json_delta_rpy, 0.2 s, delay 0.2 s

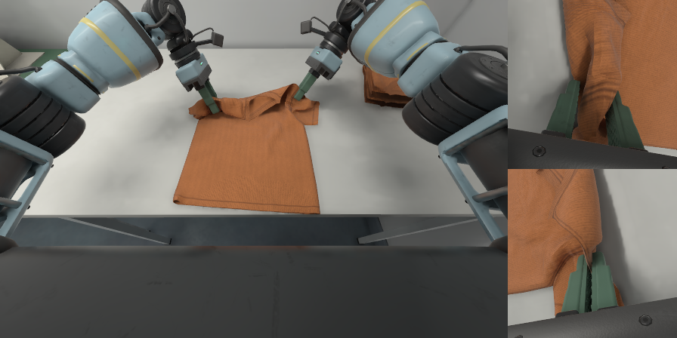R 659 -133 840, -29 50 -81, 94 0 -34, 2. L 622 112 832, -25 -38 -89, -96 1 26, 27. Base. Head 0 60. Camera 216 0 1170, 50 0 -87, 0 -100 0

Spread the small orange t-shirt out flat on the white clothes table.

{"right": {"grip": 0.00}, "left": {"position": {"x": 4.3, "y": -0.1, "z": -0.4}, "rotation": {"roll": 0.8, "pitch": -3.4, "yaw": 0.0}, "grip": 0.27}}
